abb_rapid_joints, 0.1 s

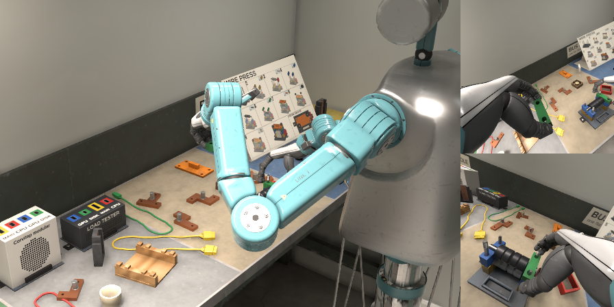R joints 23 21 -47 111 10 -70 62, 434 -29 103, 1 38 -92, 100 -1 1, 72, tips 15 3 124, 24 90 126, 7 90 125. L joints 26 57 4 129 75 -90 42, 401 281 349, -3 -37 -93, -100 8 0, 54, tips 14 -11 124, 24 -80 125, 7 -81 125. Torso joints 431. Base. Camera -466 1338 1002, 55 -71 -44, -78 -62 1
T_ROB_R: MoveAbsJ [22.6,20.7,-47.1,111.2,10.3,-69.7,62.3], vmax, fine, tool0;
T_ROB_R: g_MoveTo 72.5;
T_ROB_R: Set_thumb [14.6,2.7,124.3];
T_ROB_R: Set_index [24.1,90.3,125.7];
T_ROB_R: Set_middle [6.7,90.1,125.3];
T_ROB_L: MoveAbsJ [26.1,57.4,3.8,128.9,75.0,-89.7,41.7], vmax, fine, tool0;
T_ROB_L: g_MoveTo 54.0;
T_ROB_L: Set_thumb [13.9,-11.4,124.2];
T_ROB_L: Set_index [23.8,-80.2,125.1];
T_ROB_L: Set_middle [6.6,-80.6,124.9];
Set_torso [431.1];
Set_base [0.0,0.0,0.0];

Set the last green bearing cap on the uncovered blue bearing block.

T_ROB_R: MoveAbsJ [23.9,20.5,-46.4,113.7,11.6,-73.3,62.2], vmax, fine, tool0;
T_ROB_R: g_MoveTo 72.6;
T_ROB_R: Set_thumb [14.7,2.9,124.4];
T_ROB_R: Set_index [24.0,91.1,125.7];
T_ROB_R: Set_middle [6.7,89.9,125.3];
T_ROB_L: g_MoveTo 39.1;
T_ROB_L: Set_thumb [15.4,-38.3,119.3];
T_ROB_L: Set_index [22.7,-66.2,123.1];
T_ROB_L: Set_middle [5.6,-66.6,121.7];
Set_base [0.2,-0.2,0.0];
